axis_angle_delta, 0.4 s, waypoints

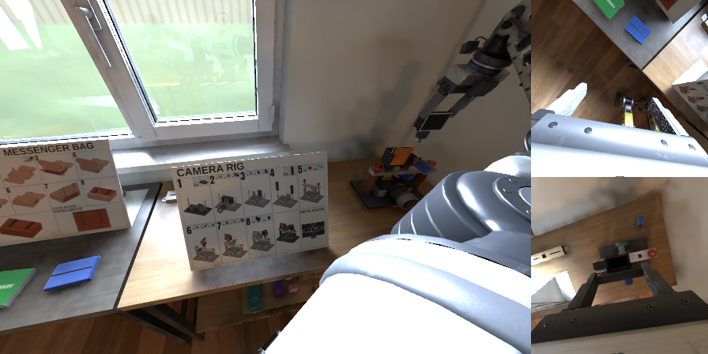R 169 -761 343, 22 -14 -97, -56 -83 0, 75. L 391 281 337, 15 0 -99, 0 -100 0, 110. Base. Head -40 41. Camera 104 -54 541, 58 -48 -66, -64 -76 0

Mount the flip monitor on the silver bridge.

right position: -3.7 -5.5 -7.6; rotation: -0.78 0.48 -0.40 0.6; gripper: 6.9
left position: 0.0 0.0 0.0
base: 0.0 0.0 0.0
